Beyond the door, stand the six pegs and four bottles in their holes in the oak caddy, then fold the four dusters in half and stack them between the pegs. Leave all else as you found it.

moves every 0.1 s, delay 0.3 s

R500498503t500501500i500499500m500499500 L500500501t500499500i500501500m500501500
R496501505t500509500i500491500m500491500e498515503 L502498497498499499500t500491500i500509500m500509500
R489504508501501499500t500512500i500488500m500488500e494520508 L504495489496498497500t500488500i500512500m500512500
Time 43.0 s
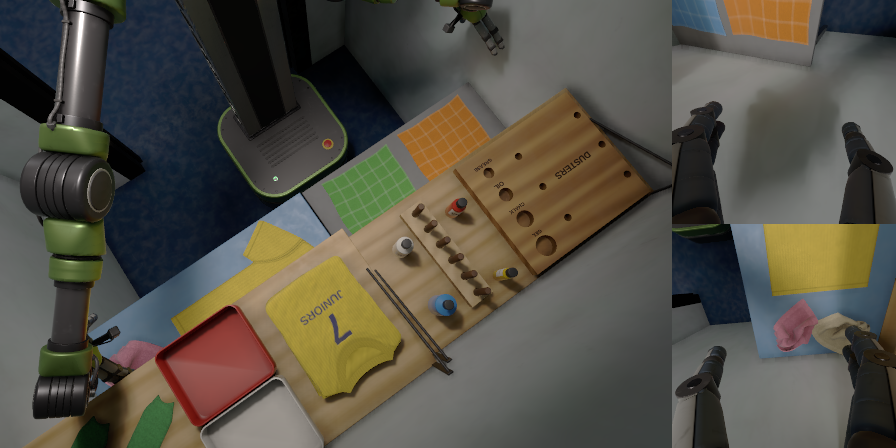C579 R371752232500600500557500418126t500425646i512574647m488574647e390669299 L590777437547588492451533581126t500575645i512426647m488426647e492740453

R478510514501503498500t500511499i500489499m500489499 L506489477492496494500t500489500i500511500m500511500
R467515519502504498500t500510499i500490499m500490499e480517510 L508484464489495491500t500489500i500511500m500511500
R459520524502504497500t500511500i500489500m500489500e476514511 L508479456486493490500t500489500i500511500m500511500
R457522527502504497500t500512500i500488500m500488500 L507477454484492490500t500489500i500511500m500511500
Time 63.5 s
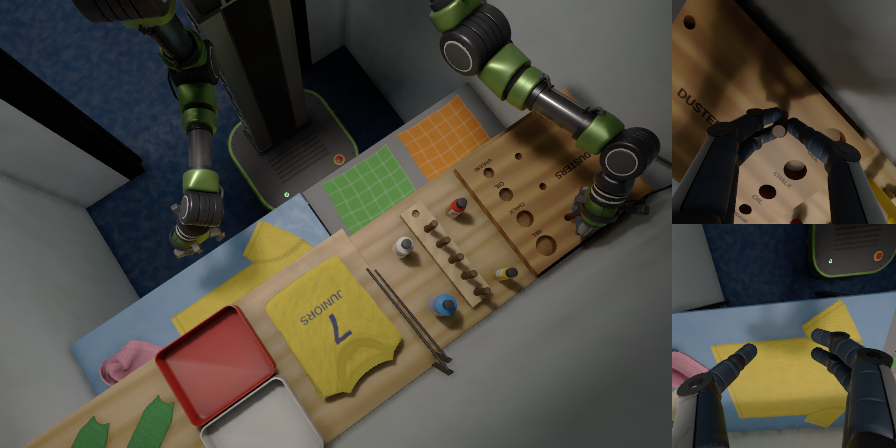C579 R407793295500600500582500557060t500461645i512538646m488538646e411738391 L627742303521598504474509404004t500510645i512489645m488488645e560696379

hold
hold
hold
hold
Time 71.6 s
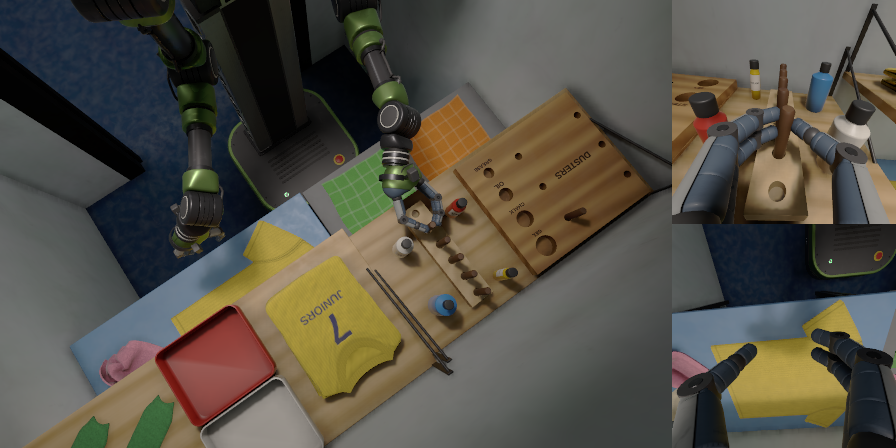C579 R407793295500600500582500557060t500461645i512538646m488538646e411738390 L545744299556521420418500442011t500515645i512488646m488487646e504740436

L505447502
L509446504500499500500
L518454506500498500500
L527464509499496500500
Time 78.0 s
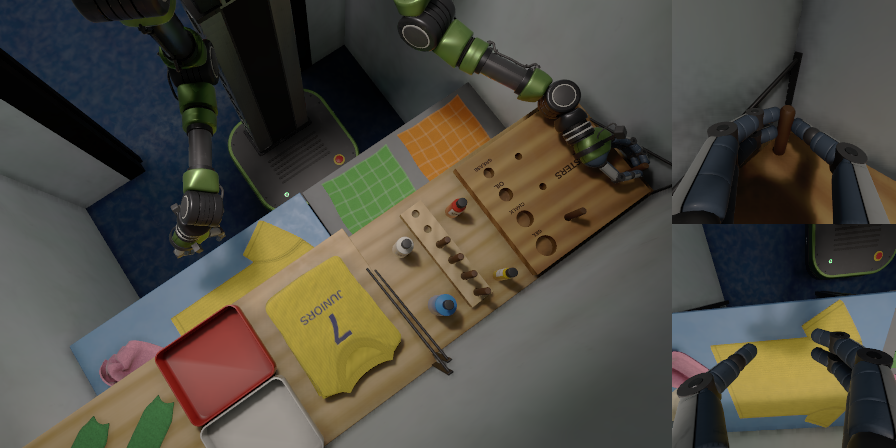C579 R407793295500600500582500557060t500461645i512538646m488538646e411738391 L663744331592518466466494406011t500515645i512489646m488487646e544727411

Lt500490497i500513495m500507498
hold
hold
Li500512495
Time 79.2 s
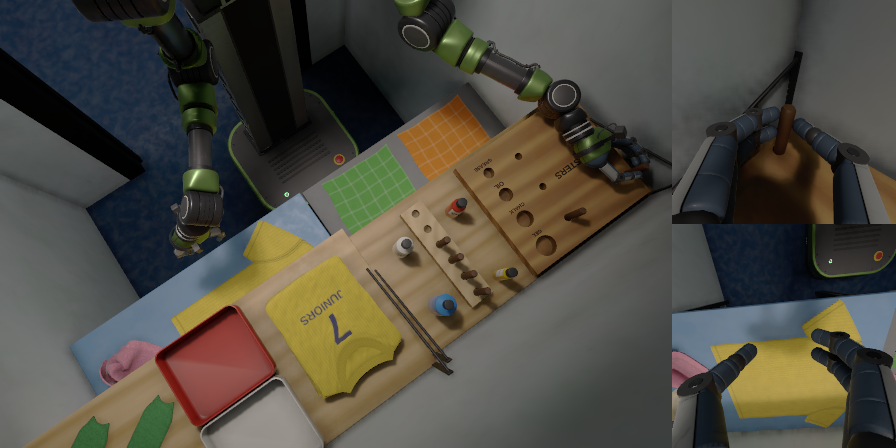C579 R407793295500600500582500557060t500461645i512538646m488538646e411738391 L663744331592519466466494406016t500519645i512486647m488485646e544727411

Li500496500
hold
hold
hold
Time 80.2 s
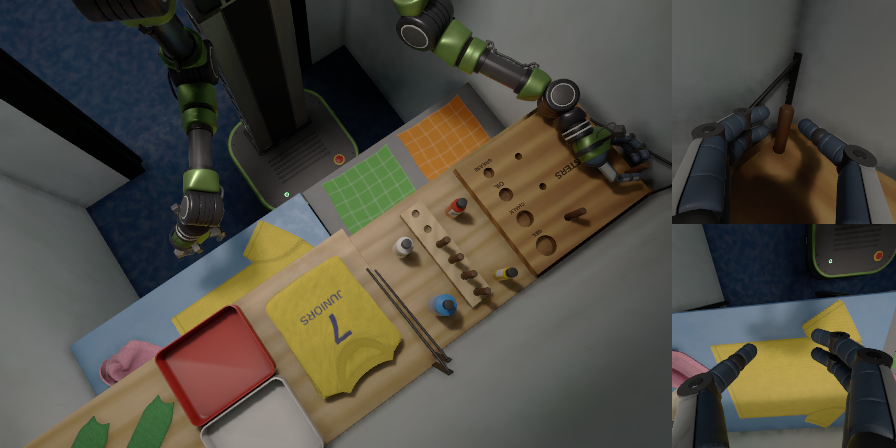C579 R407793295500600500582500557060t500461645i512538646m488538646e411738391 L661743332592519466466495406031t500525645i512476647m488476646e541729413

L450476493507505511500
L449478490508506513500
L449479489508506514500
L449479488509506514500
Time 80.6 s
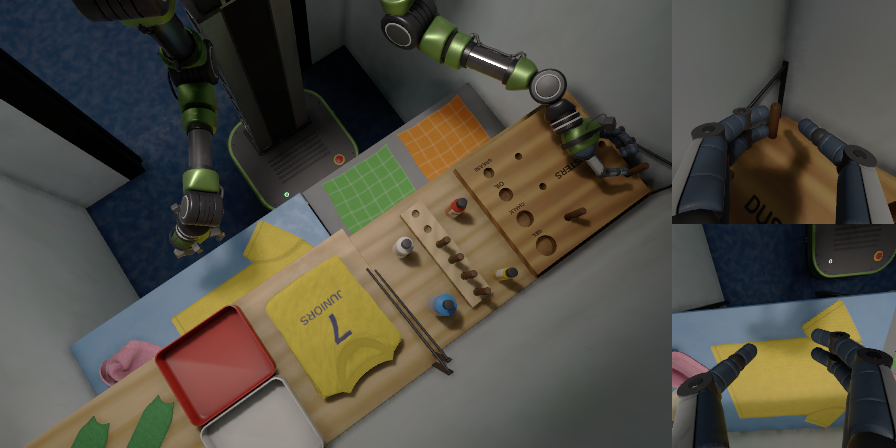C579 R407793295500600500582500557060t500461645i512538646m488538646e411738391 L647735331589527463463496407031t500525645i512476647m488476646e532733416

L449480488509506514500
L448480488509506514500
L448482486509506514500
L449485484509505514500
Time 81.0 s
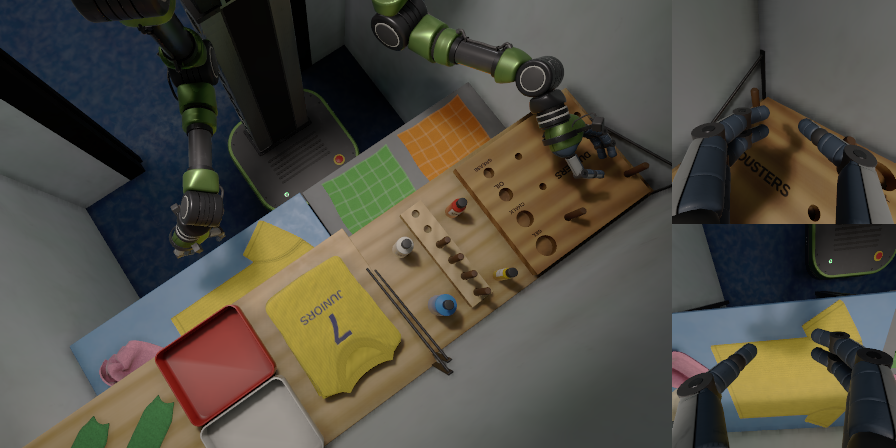C579 R407793295500600500582500557060t500461645i512538646m488538646e411738391 L630728327581543460457499410031t500525645i512476647m488476646e529734415

L450490481509505514500
L450494478509505514500
L450497476510505515500
L450498475510504515500
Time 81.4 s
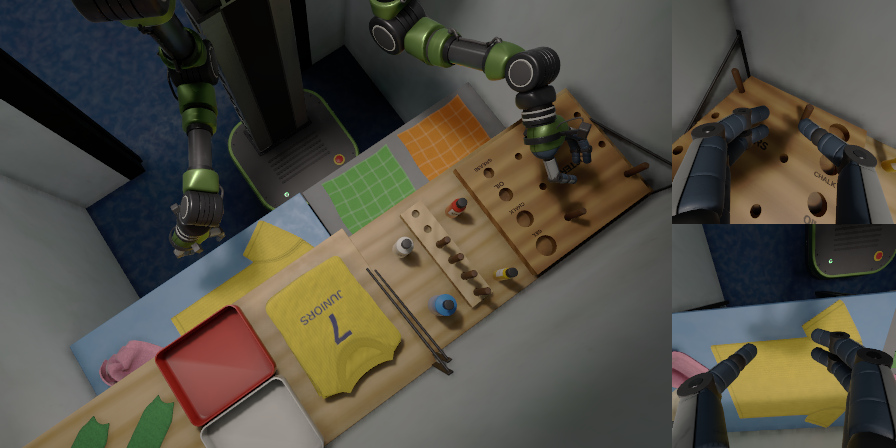C579 R407793295500600500582500557060t500461645i512538646m488538646e411738391 L613724322570559461451501413031t500525645i512476647m488476646e529733411

L450497475510504515500
L450498475510504514500
L450498475510505514500
L450499475510505515500
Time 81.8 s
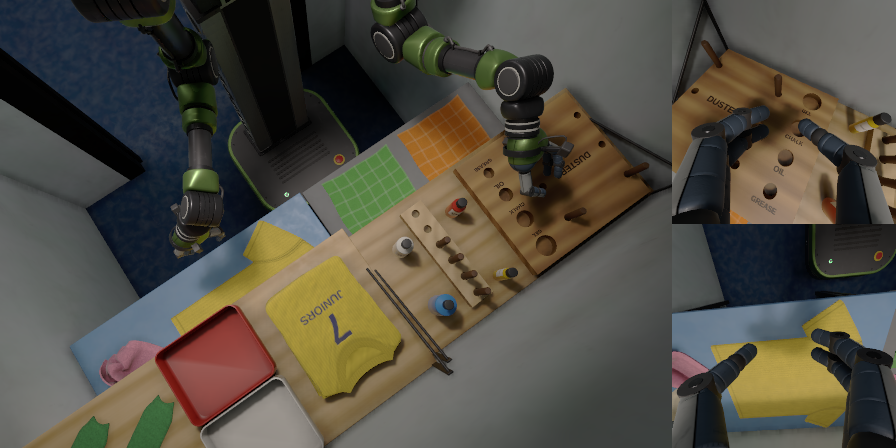C579 R407793295500600500582500557060t500461645i512538646m488538646e411738391 L597723314557574465447501415031t500525645i512476647m488476646e529730403

L450498475510505515500
L450499475510504515500
L450499475509504514500
L452501475509504514500
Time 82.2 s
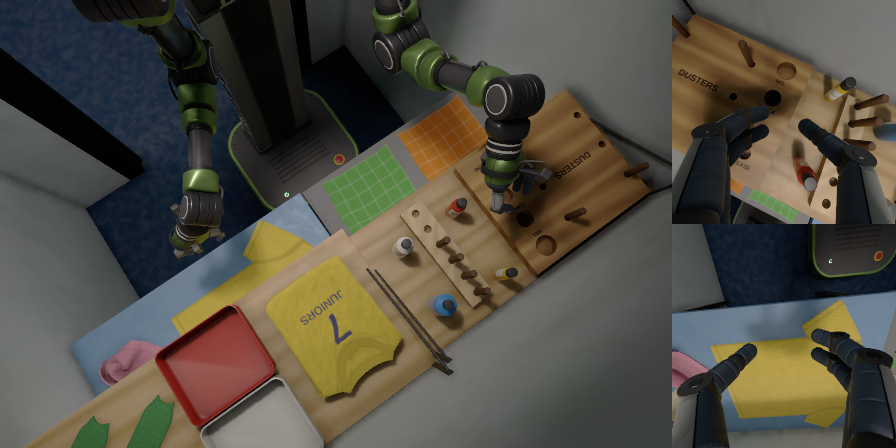C579 R407793295500600500582500557060t500461645i512538646m488538646e411738391 L580723306543586472442502418031t500525645i512476647m488476646e530726393

L455508476509504513500
L460517476508504512500
L467529479506503509500
L475538482504502507500
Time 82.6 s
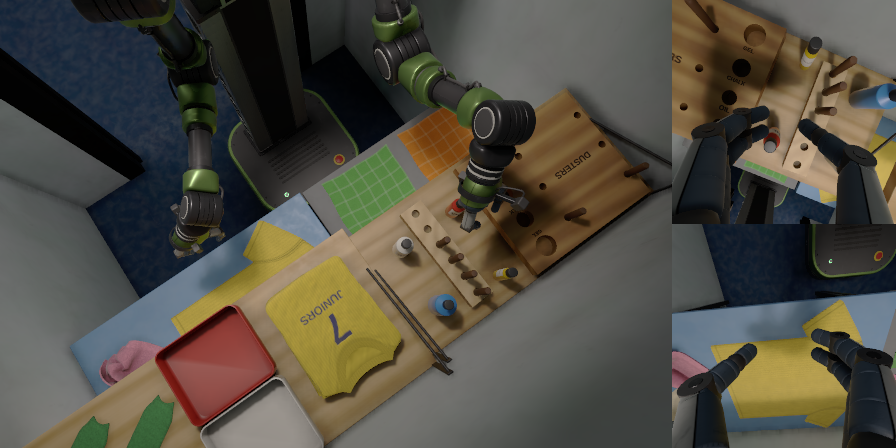C579 R407793295500600500582500557060t500461645i512538646m488538646e411738391 L564723297527594480438501421031t500525645i512476647m488476646e528720384

L484540488
L492537494501501502500
L497526499
hold
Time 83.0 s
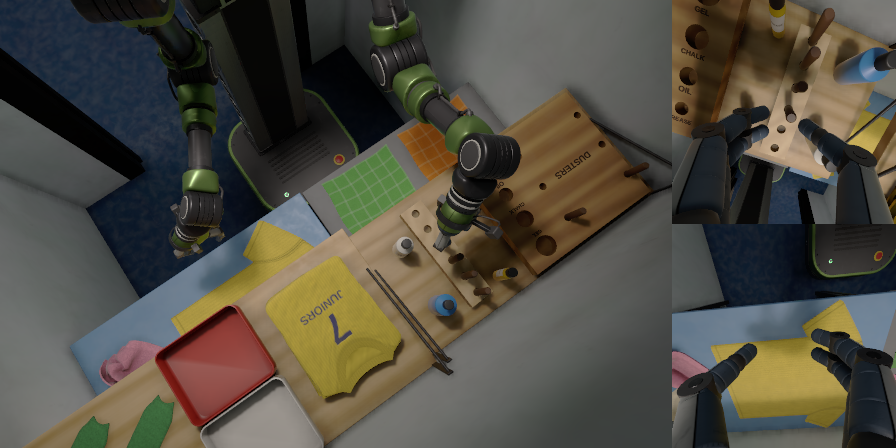C579 R407793295500600500582500557060t500461645i512538646m488538646e411738391 L553733290517598486436500423031t500525645i512476647m488476646e526719382

L500505501
hold
hold
hold
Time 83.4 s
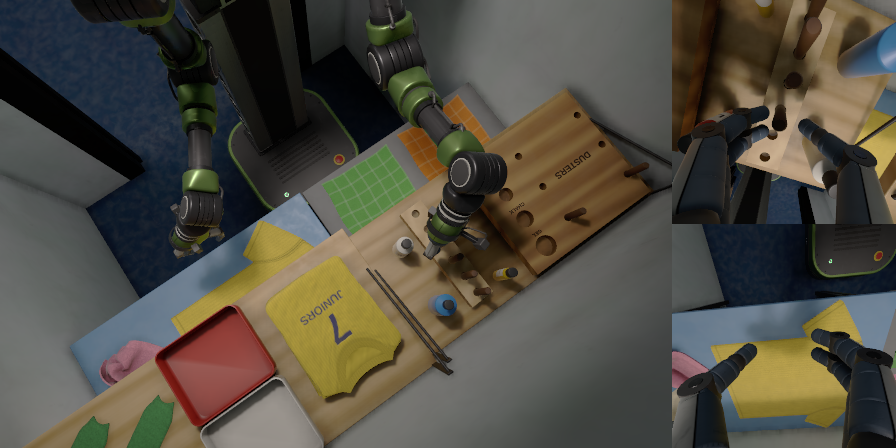C579 R407793295500600500582500557060t500461645i512538646m488538646e411738391 L552742288516598487435500424031t500525645i512476647m488476646e525721383

hold
hold
L500499502
L501499503
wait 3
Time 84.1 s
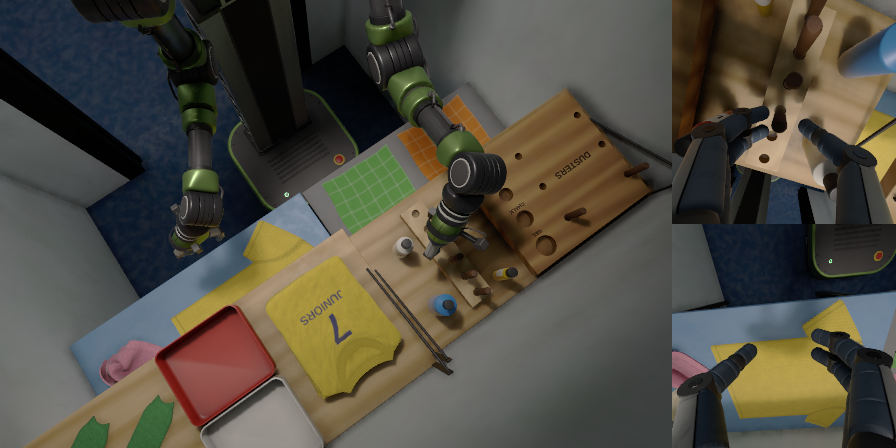C579 R407793295500600500582500557060t500461645i512538646m488538646e411738391 L552742288516598487435500424031t500525645i512476647m488476646e525721383

L500499501i500501500
L501499500t500496500i500505500m500504500
L502499499
Lt500496500i500505500m500504500
Lt500496500i500505500m500504500
L501499501t500496500i500505500m500504500
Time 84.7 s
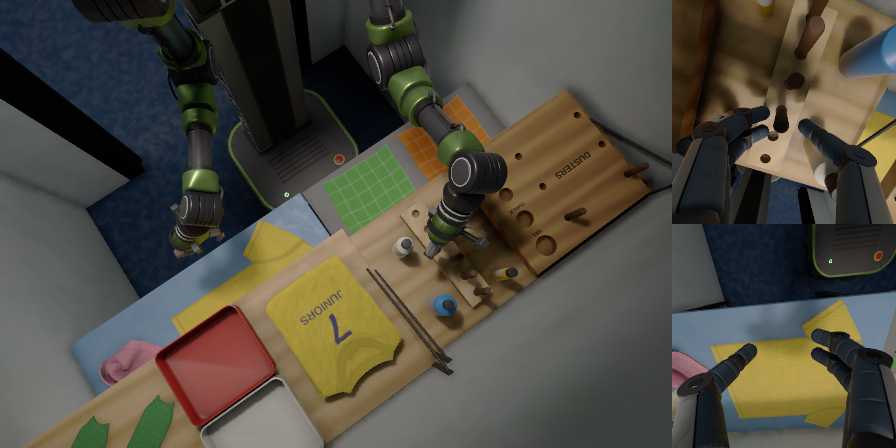C579 R407793295500600500582500557060t500461645i512538646m488538646e411738391 L552742288516598487435500424027t500523645i512478647m488478646e525721383

Lt500496500i500505500m500504500
Lt500496500i500505500m500504500
Lt500496500i500505500m500504500
Lt500496500i500505500m500504500
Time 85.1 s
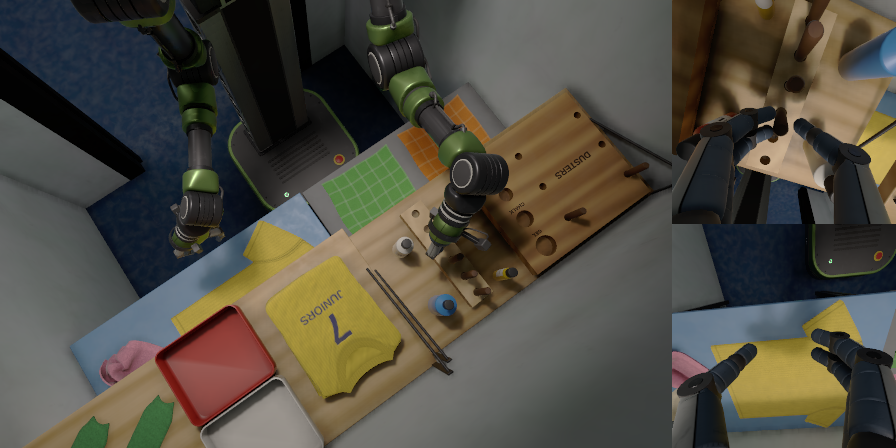C579 R407793295500600500582500557060t500461645i512538646m488538646e411738391 L553742288516598487435500424017t500518645i512484647m488483646e525721383

Lt500496500i500505500m500504500
Lt500501500i500506500m500499500
Lt500498499i500503499m500502499
Lt500492497i500505497m500506498
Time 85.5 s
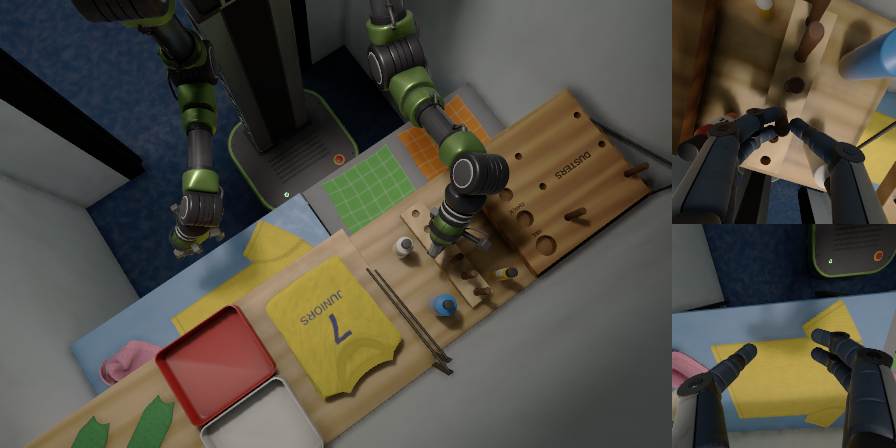C579 R407793295500600500582500557060t500461645i512538646m488538646e411738391 L553742288516598487435500424009t500514645i512489647m488486646e525721383

Lt500490496m500507497
hold
Li500504498m500508497
L500495501m500509497
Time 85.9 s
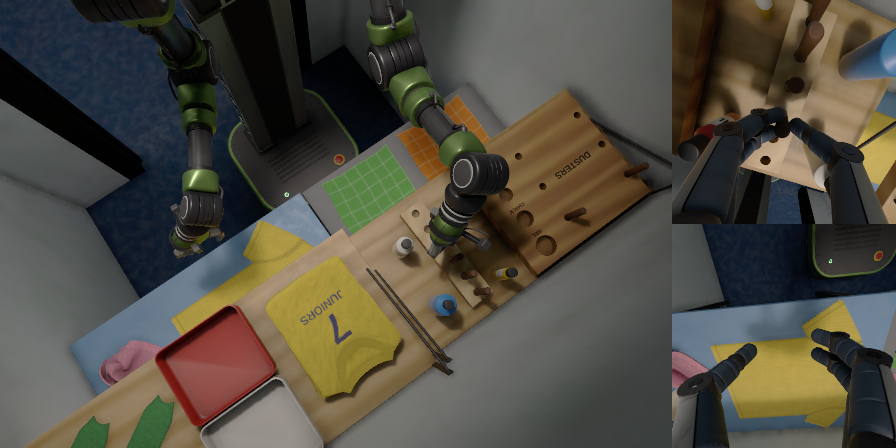C579 R407793295500600500582500557060t500461645i512538646m488538646e411738391 L553742288516598487435500424005t500512645i512493646m488487646e525721383

L500486501
L500473501t500492497m500510497
L501460502
L503452503
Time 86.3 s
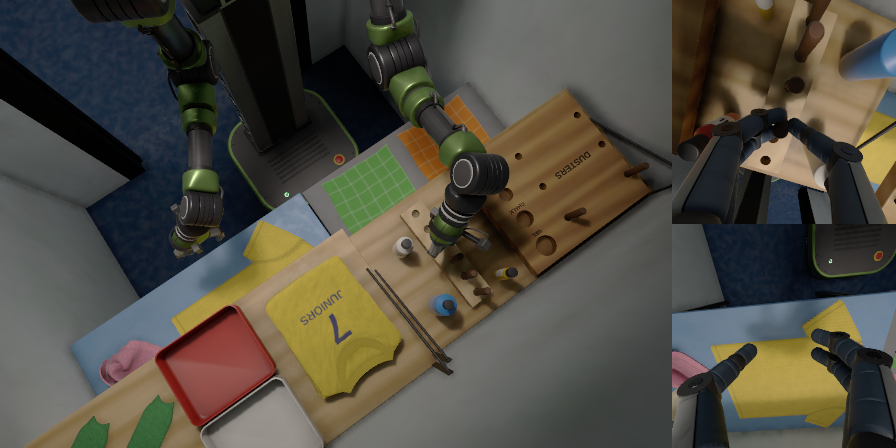C579 R407793295500600500582500557060t500461645i512538646m488538646e411738391 L553741288516598487435500424004t500511644i512493646m488487646e525720382

L506449504t500492497i500504499
L511453507500498500500m500511496
L519463511500497500500
L528475517501494500500t500491496i500504498m500512495
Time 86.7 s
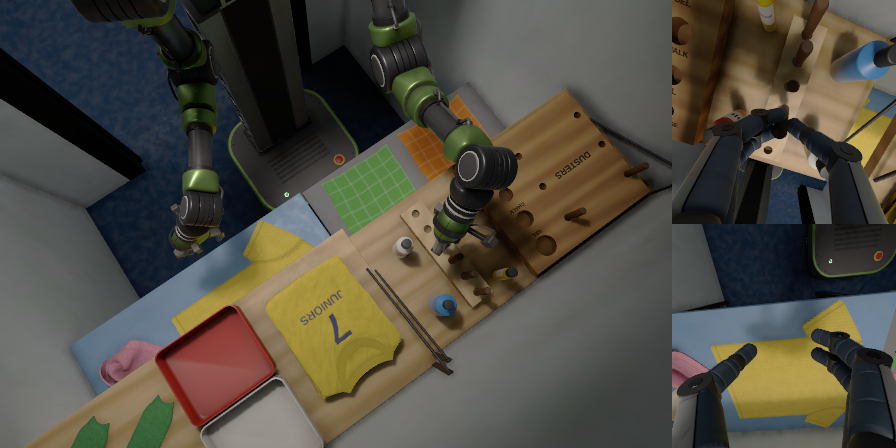C579 R407793295500600500582500557060t500461645i512538646m488538646e411738391 L553729288516598486435500424004t500511644i512493645m488487647e528716378

L538486522500492500500
L543494526500491500500i500504498
L546498528500490500500m500513495
L546502528500490500500
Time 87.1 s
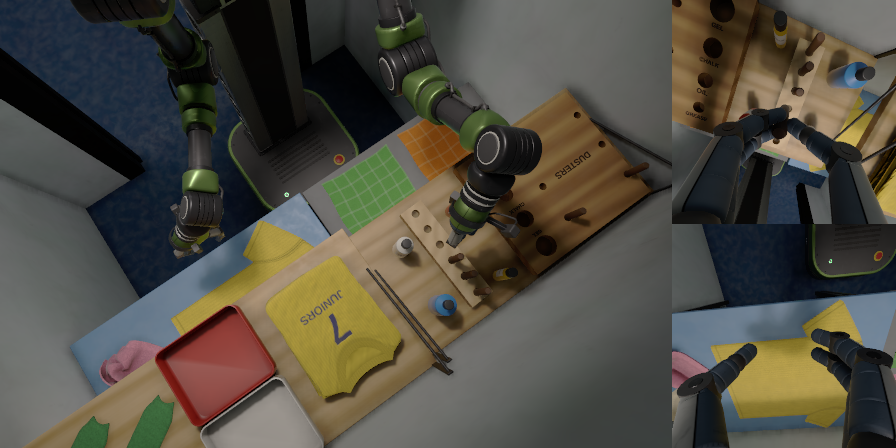C579 R407793295500600500582500557060t500461645i512538646m488538646e411738391 L560717292516598487439500421003t500511644i512494645m488487647e532713377

L546505527500490500500t500490496
L545508527500490500500
L545510526500490500500
L545512526500490500500
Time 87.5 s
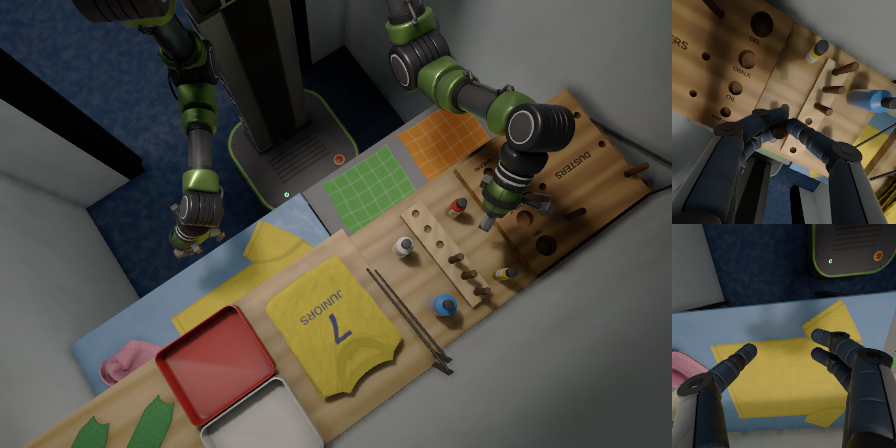C579 R407793295500600500582500557060t500461645i512538646m488538646e411738391 L575717300517598489448500415003t500511644i512494645m488487647e539714381

L545513526500490500500
L544514526501490500500
L544514526501490499500t500491496m500514494
L543516525500491499500
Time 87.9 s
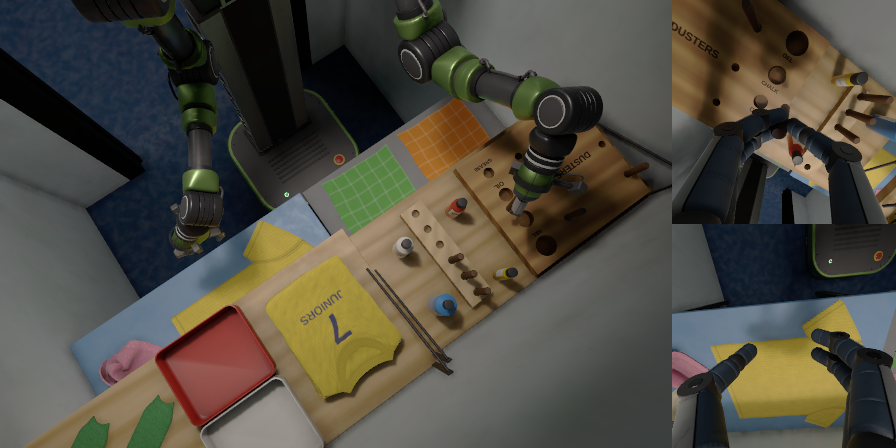C579 R407793295500600500582500557060t500461645i512538646m488538646e411738391 L590720309518598491458500409003t500510644i512494645m488487647e544715386

L541521524500493499500
L535524521
L527523517500498500500
L517517512
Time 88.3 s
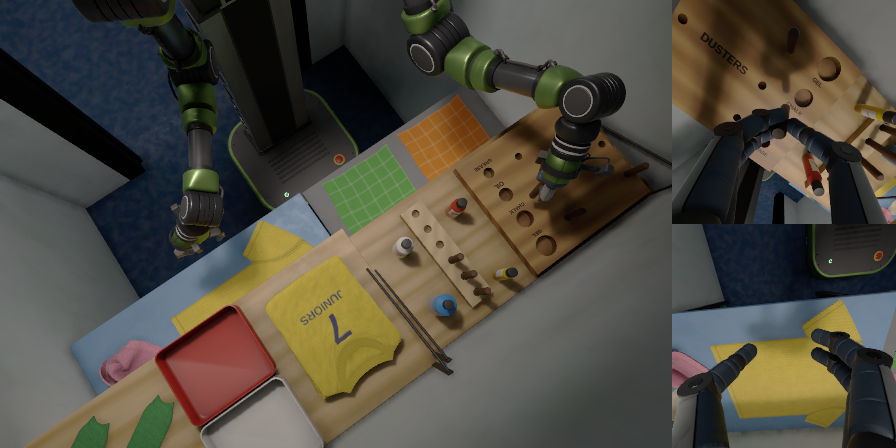C579 R407793295500600500582500557060t500461645i512538646m488538646e411738391 L605726317519598494468500405003t500510644i512494645m488487647e548716391

L509509507
hold
Li500503499m500515493
hold
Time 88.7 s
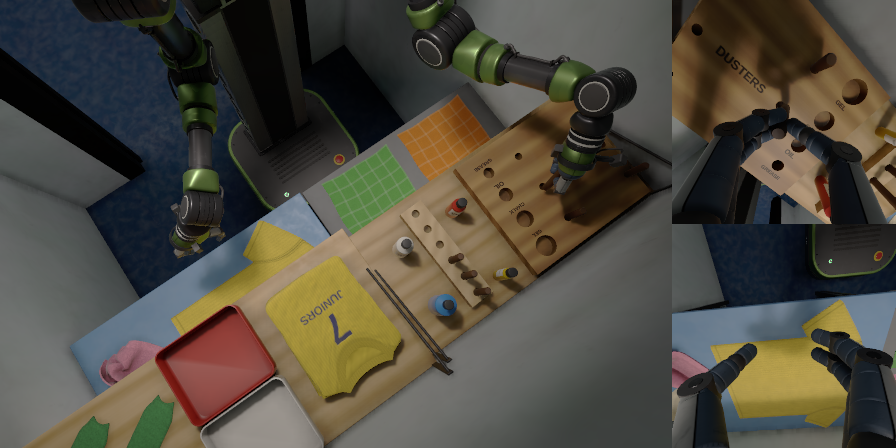C579 R407793295500600500582500557060t500461645i512538646m488538646e411738391 L614733322519598494470500404003t500510644i512494645m488487647e550716394

hold
hold
hold
L498499500
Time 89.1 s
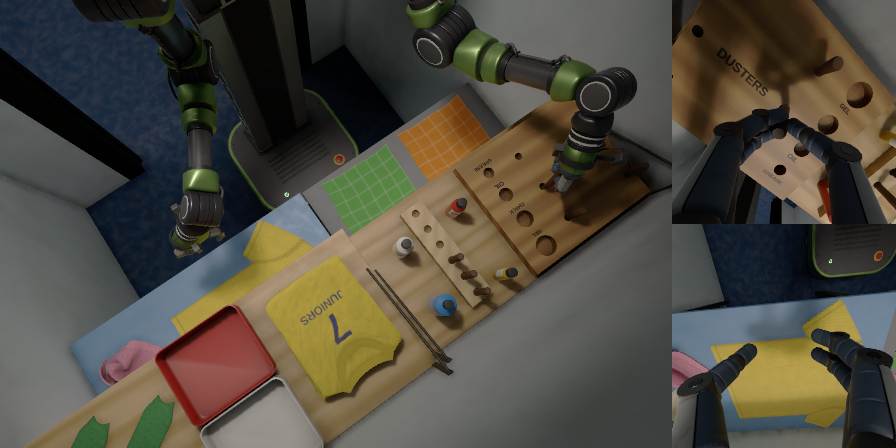C579 R407793295500600500582500557060t500461645i512538646m488538646e411738391 L614733323519598494470500404002t500510644i512495645m488487646e550716394

hold
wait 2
Li500502500
hold
hold
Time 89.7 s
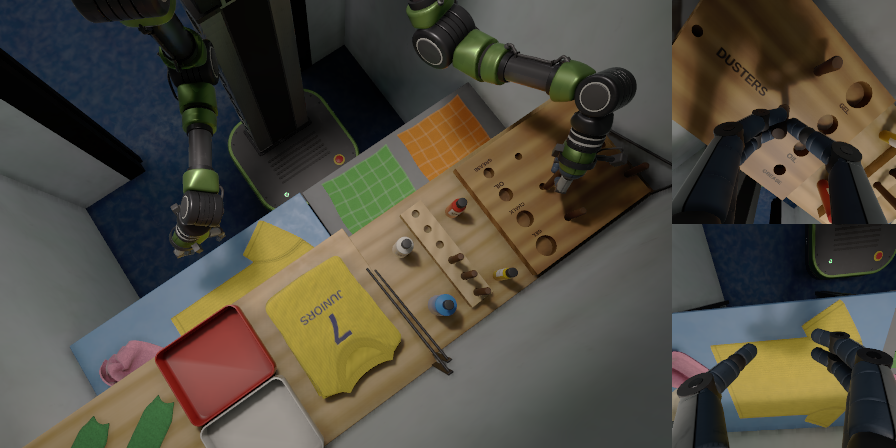C579 R407793295500600500582500557060t500461645i512538646m488538646e411738391 L614733322519598494470500404002t500510644i512495645m488487646e550716394

L500500500502500501500
L501501499505500502500
L501502498508500504500
L501503497509500505500
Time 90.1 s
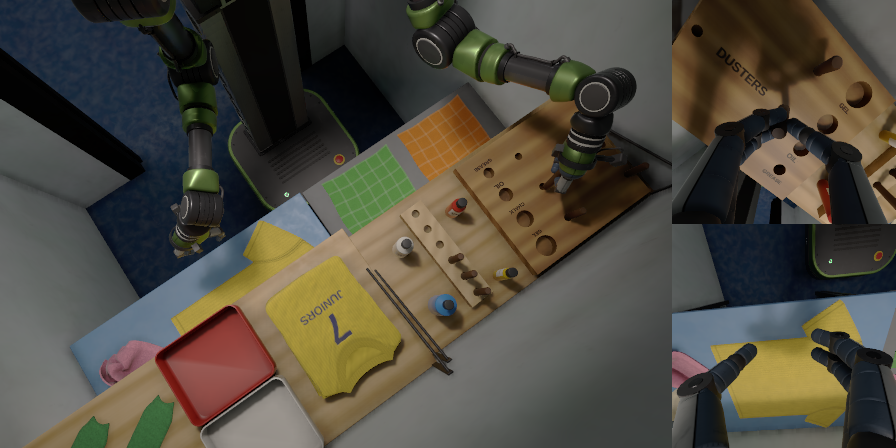C579 R407793295500600500582500557060t500461645i512538646m488538646e411738391 L614734322519598495470500404002t500510644i512495646m488487646e550716394

L501504497508500505500
L500504499
L499505500
L499505501
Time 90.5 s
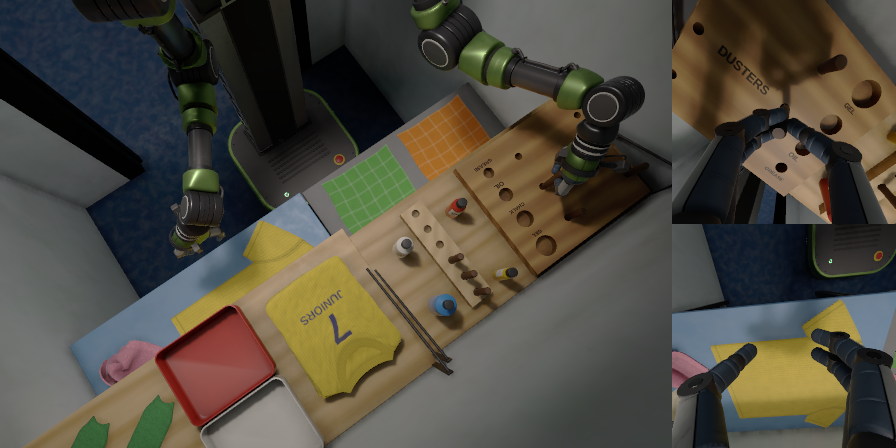C579 R407793295500600500582500557060t500461645i512538646m488538646e411738391 L614735322514599504470508405002t500510644i512495646m488487646e553712390

L499506501
L499506501
L499506501
L499506501
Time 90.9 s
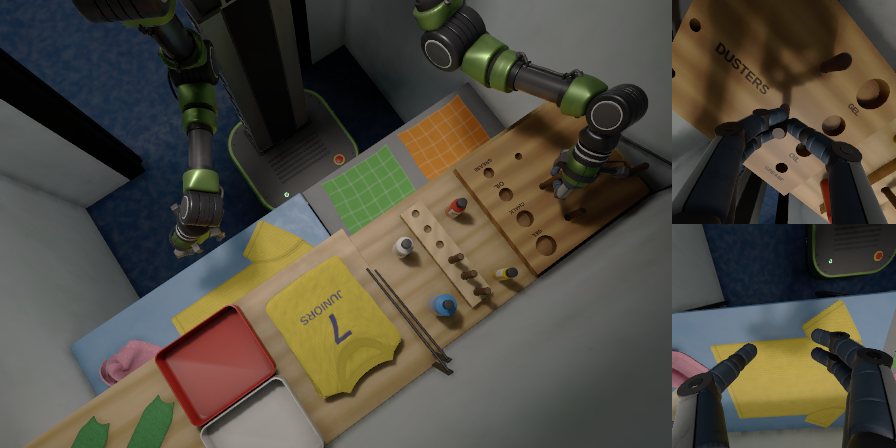C579 R407793295500600500582500557060t500461645i512538646m488538646e411738391 L615737321513599506470509405002t500510644i512495646m488487646e553711390

L499506501t500491497m500516493
L499506501
L499506501
L499506501
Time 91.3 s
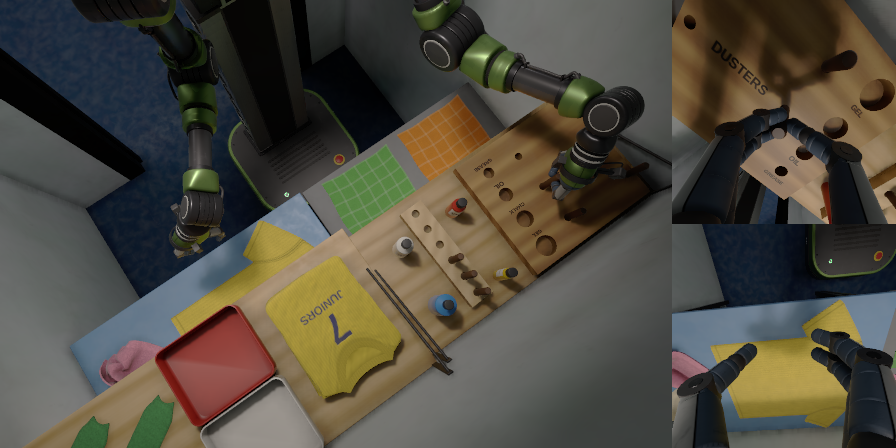C579 R407793295500600500582500557060t500461645i512538646m488538646e411738391 L614739321513599505470509405003t500510644i512495646m488487646e553712390

L499506501
L499506501
L500505501
L499499501
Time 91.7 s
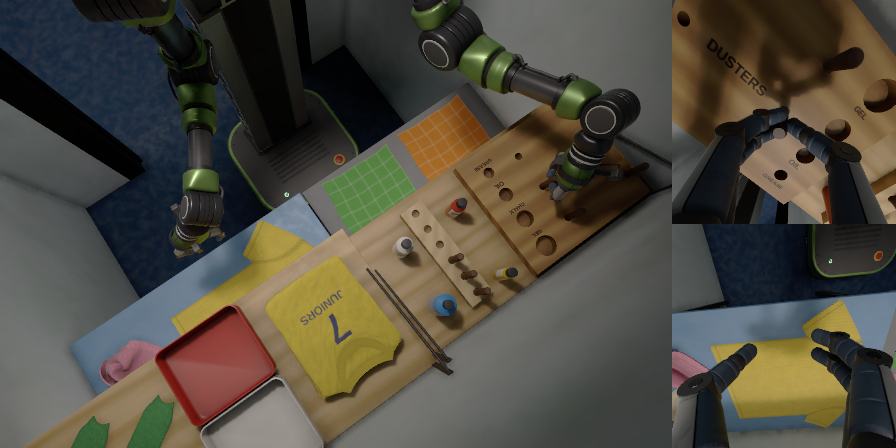C579 R407793295500600500582500557060t500461645i512538646m488538646e411738391 L614741321513599505470509405003t500511645i512495646m488487646e552713391

hold
hold
hold
hold
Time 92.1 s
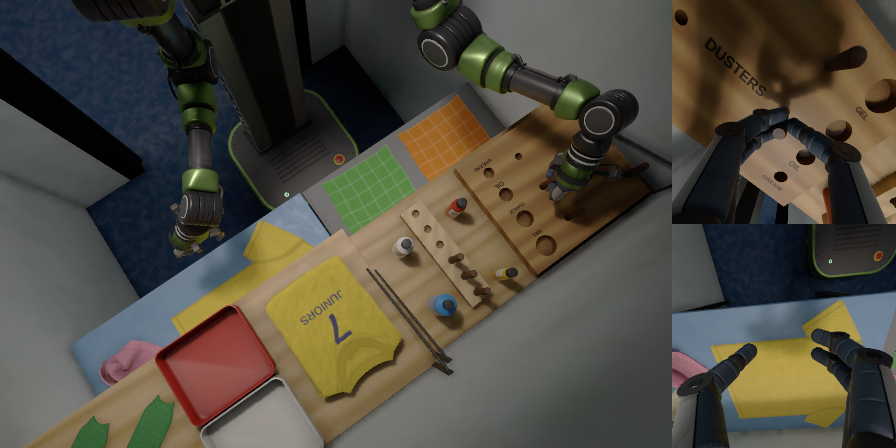C579 R407793295500600500582500557060t500461645i512538646m488538646e411738391 L614742322513599505470509405002t500511645i512495646m488487646e552713391

hold
Lt500492496i500501499m500515493
Lt500496498i500501500m500507497
Lt500501500i500499500m500499500
Lt500501500i500498500m500498500
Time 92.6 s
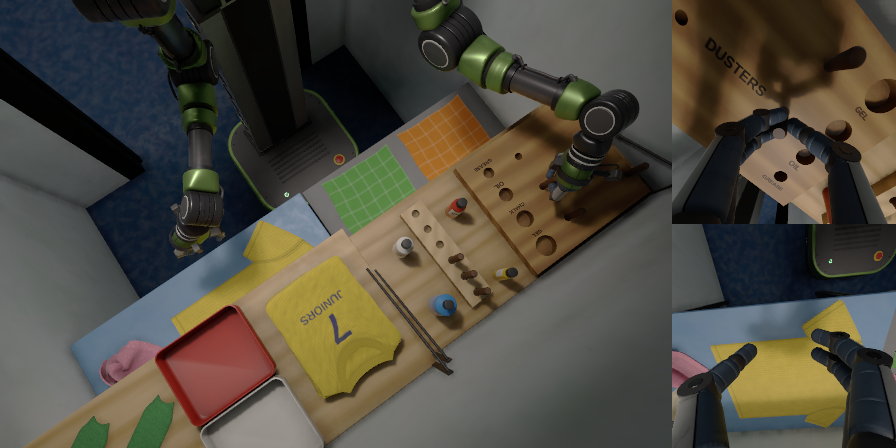C579 R407793295500600500582500557060t500461645i512538646m488538646e411738391 L614742321513599505470509405003t500511644i512495646m488487646e552713391

Lt500503500i500497500m500498500
Lt500504500i500495500m500497500
Lt500510501i500485501m500492500
Lt500510501i500485501m500491500
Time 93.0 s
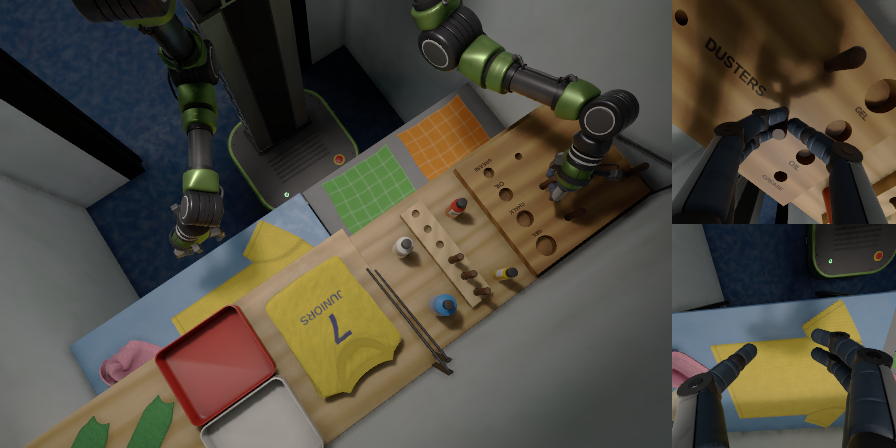C579 R407793295500600500582500557060t500461645i512538646m488538646e411738391 L614742321513599505470509405007t500513645i512493646m488484647e552713391

Lm500496500
Lm500499500
hold
hold
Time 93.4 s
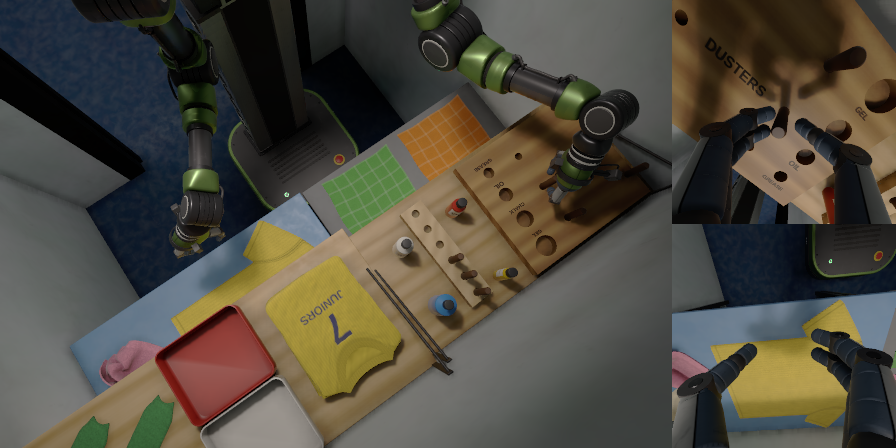C579 R407793295500600500582500557060t500461645i512538646m488538646e411738391 L614742321513599505470509405028t500523645i512479647m488476647e552713391

hold
L500493501
L499484501
L497473500499501499500
L493466498498502497500
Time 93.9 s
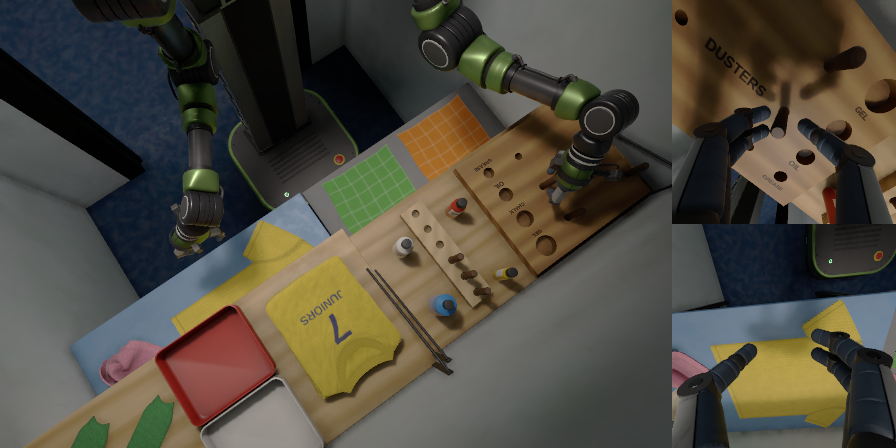C579 R407793295500600500582500557060t500461645i512538646m488538646e411738391 L614741321513599505470509405030t500524646i512477647m488477647e552713391

L486467494495504493500
L478475490493507489500
L472484487491509486500
L469488485489510484500
